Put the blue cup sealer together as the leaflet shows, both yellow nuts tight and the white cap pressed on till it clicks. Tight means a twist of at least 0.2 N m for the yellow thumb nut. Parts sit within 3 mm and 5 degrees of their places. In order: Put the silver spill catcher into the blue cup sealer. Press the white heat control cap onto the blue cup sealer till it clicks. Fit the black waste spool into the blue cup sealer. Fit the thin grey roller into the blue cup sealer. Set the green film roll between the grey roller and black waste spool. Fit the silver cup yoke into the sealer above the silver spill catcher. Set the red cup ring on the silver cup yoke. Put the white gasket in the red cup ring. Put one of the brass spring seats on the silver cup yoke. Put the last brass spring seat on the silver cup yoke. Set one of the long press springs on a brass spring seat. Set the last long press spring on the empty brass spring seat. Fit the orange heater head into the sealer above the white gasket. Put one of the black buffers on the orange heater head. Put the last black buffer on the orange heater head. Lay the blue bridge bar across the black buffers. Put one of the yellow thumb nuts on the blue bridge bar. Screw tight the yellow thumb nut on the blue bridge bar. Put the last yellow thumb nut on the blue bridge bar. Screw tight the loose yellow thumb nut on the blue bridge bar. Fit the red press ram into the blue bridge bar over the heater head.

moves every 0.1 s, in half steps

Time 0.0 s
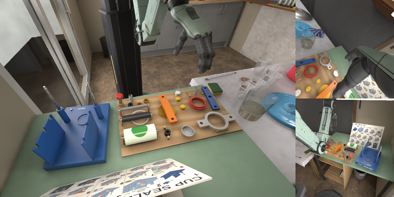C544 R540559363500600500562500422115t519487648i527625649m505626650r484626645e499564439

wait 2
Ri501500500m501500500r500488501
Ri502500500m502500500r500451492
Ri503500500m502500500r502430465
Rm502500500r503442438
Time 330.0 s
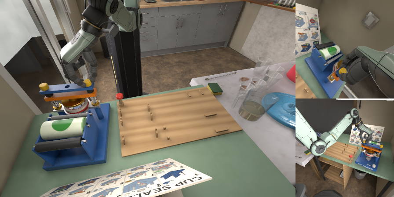C544 R445573351500600500411500454016t517537648i531572650m508572650r487551568e481547448

R498500500500536500500
R498500500500536500500t507525492i497487495m499490495
R498500500500536500500t508528491i497485495m499488495
R498500500502536500500t508531489i497484494m499487494
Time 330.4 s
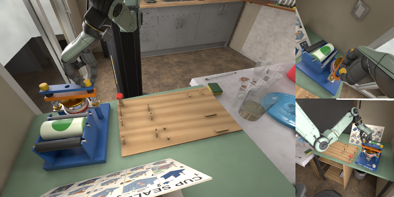C544 R445573351500600499402500480016t517537648i531571650m508572649r487551568e481545442

R500500500502536500500
R498500500500536500500
R498500502500532500500t510531489i496484494
R498500502502518500500
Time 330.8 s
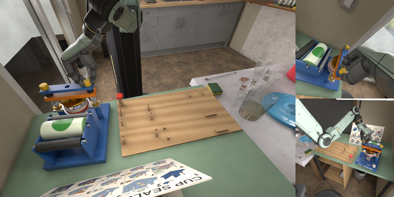C544 R445573351500600499400500506015t515537648i532570650m508572649r487551568e482542435

R498500502502506500500
Rt512531489
hold
Rt508521494i498489496m500491496
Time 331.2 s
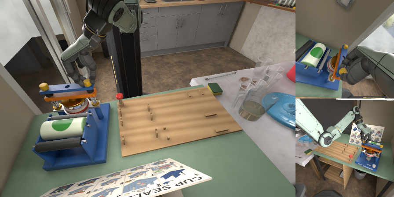C544 R445573351500600500400500509015t515537648i531571650m508572649r487551568e482541434

R498500502500496500500t502505499i499497499m500498499
R500500500500488500500t500499500i500501500m500501500
R500502500500474500500
R500502502500456500500i500501500m500501500
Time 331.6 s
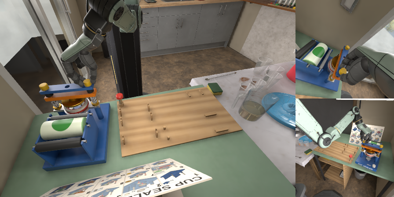C544 R445573351500600500400500502018t515535649i532572650m508573650r487551568e482543437

R500502502500436500500t500500499i500501500m500501500
R500500500500424500500t500497500i499504500m500504500
R500500500498422500500t501495500i500509499m500506500r500498504
R500500500498422500500t503496500i499507499r500497507
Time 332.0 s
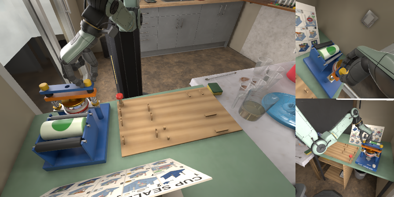C544 R445573351500600501415500448026t516532649i531577650m508577650r487551569e480547449

R500500500498426500500t503500500i499503500r500497508
R500498500498430498500r500499507
R500498500498432498500t501502500i500499500r500500505
R500498500498440500500t501501500
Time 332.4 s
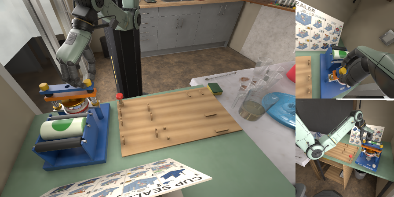C544 R445573351500600501454501411029t518532648i531580650m508580650r487548578e477549455

R500500500498454500500
R500500500498476498500r500500501
hold
R500498500500500500500
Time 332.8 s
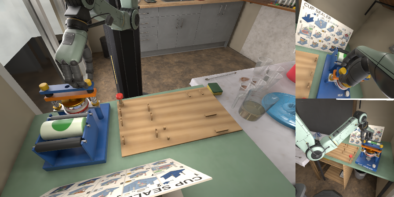C544 R445573351500600500475500403028t519532648i531580650m508580650r487548580e476549456

Rt500502500i500498500m501498500
R500500500t500505500i500496500m501495500
Ri500496500
Rt500501500i500495500m500495500
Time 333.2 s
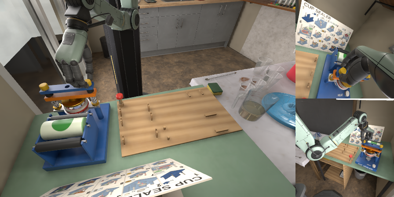C544 R445573351500600500474500403022t519535649i531576650m509576650r487548580e476549456

Rt500499500i500495500m500495500
Ri500498500m500495500
Rt501509498i499497499m499497499r500500499
Rt502521494i498492497m499493496r500500497
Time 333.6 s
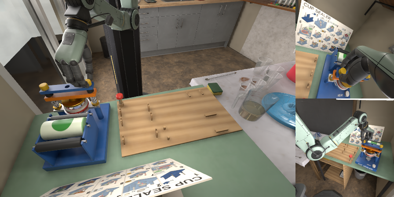C544 R445573351500600500474500403020t519534649i531574650m509572650r487548580e476549456

Rt503526492i498489496m499491495r500500496
Rt502521494i499491497m500492496r500500496
R500500500500506500500i499490497r500500497
R500500500500520500500r500500497
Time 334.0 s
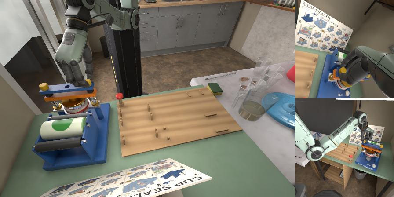C544 R445573351500600500473500404016t519537648i531573650m508572649r487548575e476549456

R500500500500532500500t503521494i498490497r500500497
R500500498500536500500
R500500498500536500500r500501497
R500500500500536502500t506522493i498490497m499490496r500501497
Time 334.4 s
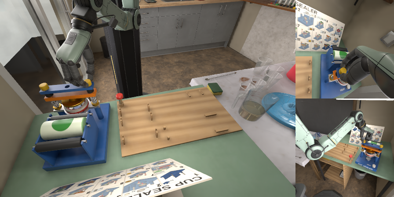C544 R445573351500600500449500414016t516537648i531572650m509573649r487549571e478549456

R500500500500536502500t508525491i497489496m499488495r500501497
R498500500502536500500t509528490i497488495m499487494r500501498
R498500500502536500500t511529489i497487495m499486494r500502498
R498500500500538500500
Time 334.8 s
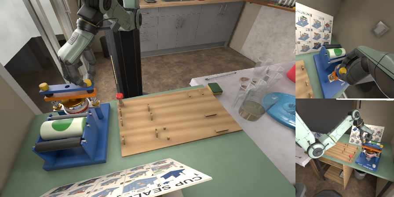C544 R445573351500600500427500431015t514538648i531572649m508572649r487550568e479549453

R500500498500538500500m499488494
R500500498500536500500
R500500498502536500500
R500500498502536500500t513529490i497486495
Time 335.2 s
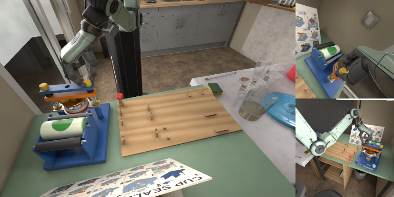C544 R445573351500600500411500454014t513539647i532572649m508571649r487551567e481547448

R498498498500536500500
R498498498500536500500t516528490
R500498496502536500500
R500498494502538500500t517528489i496485494m500492497
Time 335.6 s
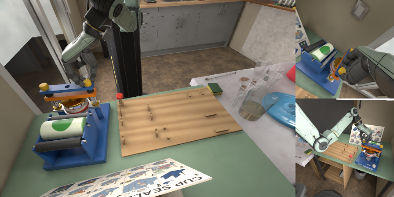C544 R445573352500600500402500480011t513539647i532573650m508567647r487551567e481545442

R500500494500538500500
R502498492500536500500i496484494m500496499
R500498490500530500500t519528490i496483494
R500498488500516498500
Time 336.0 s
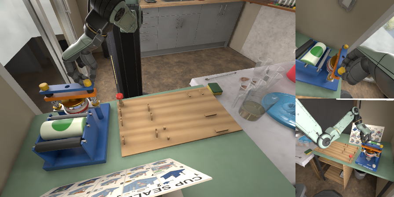C544 R445573352499600500400499507010t512541647i530573650m508565647r487551567e482542436

hold
R498498490
Rt520527489i497481492
R500502496500500500500
